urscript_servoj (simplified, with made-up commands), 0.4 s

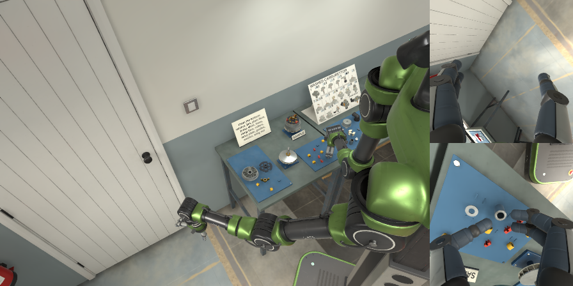R joints 69 -2 82 -14 -49 -155, 211 -600 874, -1 10 -99, -3 99 10, 28, tips 0 -23 130, 12 22 131, -12 22 131. L joints 0 38 50 0 -99 0, 727 220 1018, 48 0 -88, -88 0 -48, 126, tips 0 75 145, 12 -74 147, -12 -74 147. Torso joints 833. Base. Camera 211 614 2184, 40 -58 -71, -89 -43 -15
right: servoj([1.2040, -0.0340, 1.4352, -0.2453, -0.8484, -2.6995])
right: rq_move(198)
right: set_thumb([0.000, -0.023, 0.130])
right: set_index([0.012, 0.022, 0.131])
right: set_middle([-0.012, 0.022, 0.131])
left: servoj([-0.0003, 0.6578, 0.8729, -0.0005, -1.7285, 0.0011])
left: rq_move(0)
left: set_thumb([0.000, 0.075, 0.145])
left: set_index([0.012, -0.074, 0.147])
left: set_middle([-0.012, -0.074, 0.147])
set_torso([0.833])
set_base([0.000, 0.000, 0.0000])

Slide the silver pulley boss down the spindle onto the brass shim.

right: servoj([1.2071, -0.0062, 1.3228, -0.2637, -0.7644, -2.6739])
right: rq_move(199)
right: set_thumb([0.000, -0.023, 0.129])
set_base([0.000, 0.000, 0.0003])
